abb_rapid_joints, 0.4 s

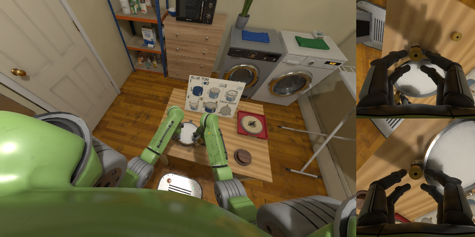R joints -23 -19 46 74 135 127 103, 415 -55 870, 0 0 -100, 58 82 0, 36, tips 18 -26 147, 18 27 147, -18 18 145, -18 -19 145. L joints -14 -26 53 74 44 -125 -103, 411 119 870, 0 1 -100, 95 33 0, 35, tips 19 26 147, 18 -25 146, -18 -19 145, -18 19 145. Torso joints 801. Base. Camera 98 18 1632, 49 13 -86, 26 -97 0
T_ROB_R: MoveAbsJ [-23.0,-18.6,46.2,74.1,134.9,127.2,103.1], vmax, fine, tool0;
T_ROB_R: g_MoveTo 36.3;
T_ROB_R: Set_thumb [18.3,-25.6,146.7];
T_ROB_R: Set_index [18.4,26.7,146.8];
T_ROB_R: Set_middle [-18.4,18.4,144.9];
T_ROB_R: Set_ring [-18.4,-19.4,145.4];
T_ROB_L: MoveAbsJ [-13.8,-26.5,53.0,73.9,43.6,-125.3,-103.3], vmax, fine, tool0;
T_ROB_L: g_MoveTo 35.2;
T_ROB_L: Set_thumb [18.8,26.4,146.6];
T_ROB_L: Set_index [18.4,-24.8,146.5];
T_ROB_L: Set_middle [-18.4,-19.0,144.9];
T_ROB_L: Set_ring [-18.4,18.8,145.0];
Set_torso [801.3];
Set_base [0.0,0.0,0.0];

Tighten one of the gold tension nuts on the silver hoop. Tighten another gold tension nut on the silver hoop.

T_ROB_R: MoveAbsJ [-25.1,-19.1,51.2,67.8,136.5,124.4,53.1], vmax, fine, tool0;
T_ROB_R: g_MoveTo 34.0;
T_ROB_R: Set_thumb [18.3,-25.4,146.6];
T_ROB_R: Set_index [18.4,24.6,146.8];
T_ROB_R: Set_middle [-18.4,24.0,146.6];
T_ROB_R: Set_ring [-18.4,-24.4,146.4];
T_ROB_L: MoveAbsJ [-11.2,-27.7,59.9,65.8,42.1,-122.1,-54.9], vmax, fine, tool0;
T_ROB_L: g_MoveTo 33.8;
T_ROB_L: Set_thumb [18.8,25.4,146.6];
T_ROB_L: Set_index [18.4,-24.9,146.4];
T_ROB_L: Set_middle [-18.4,-24.5,146.4];
T_ROB_L: Set_ring [-18.4,24.2,145.8];
Set_base [-0.1,0.1,0.0];
